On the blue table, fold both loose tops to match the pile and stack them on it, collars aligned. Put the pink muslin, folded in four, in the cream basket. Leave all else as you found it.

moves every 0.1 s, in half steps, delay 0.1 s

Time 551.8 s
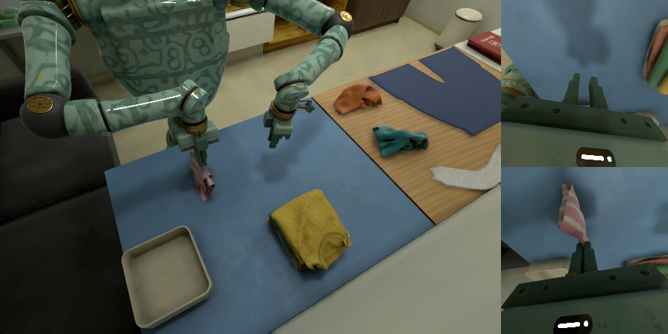C556 R462656358503597478590507544002e393589340 L519654377488599499511500401019e564593439

R466456458501498498500
R466458449502498497500
R467456440
R468458434501500498500
R470460431502500497500
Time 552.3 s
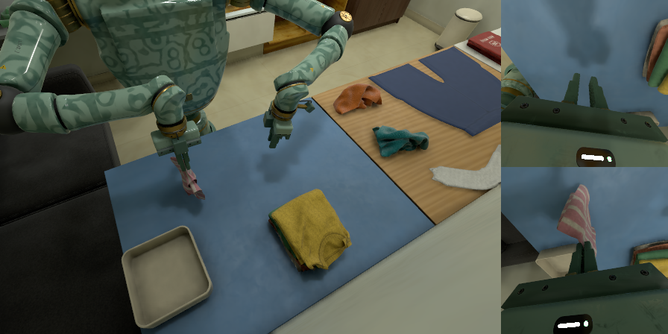C556 R453644344505598480589504545002e379582337 L519654377488599499511500401019e564593439

R472464427
R473470425501500498500
R474476424499500497500
R473484428500500496500
R476492432
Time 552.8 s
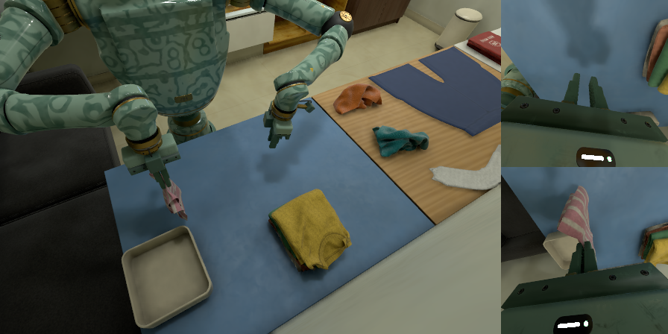C556 R446637324508598481589501545002e368580338 L519654377488599499511500401019e564593439

R480496434
R481498435500500500500
R481500435
R481500435
R484502434
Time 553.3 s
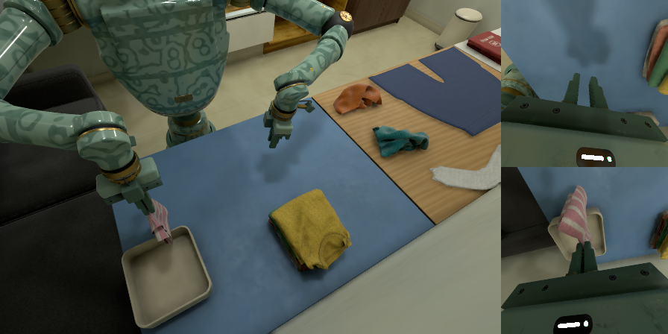C556 R441636306509598482589500545002e366581338 L519654377488599499511500401019e564593439

R487502436
R488504434
R490504435
R492506441
R495506451
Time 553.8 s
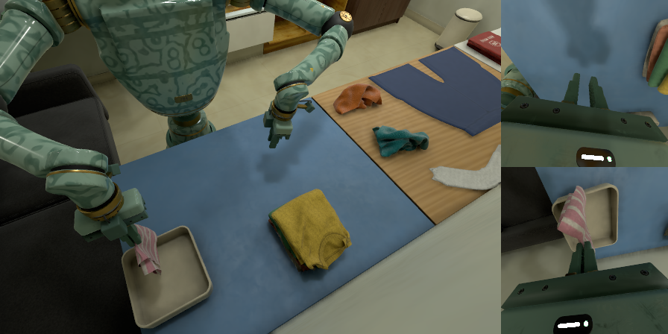C556 R437637289509598482589500545002e372582338 L519654377488599499511500401019e564593439

R496504466
R498502478
hold
hold
hold
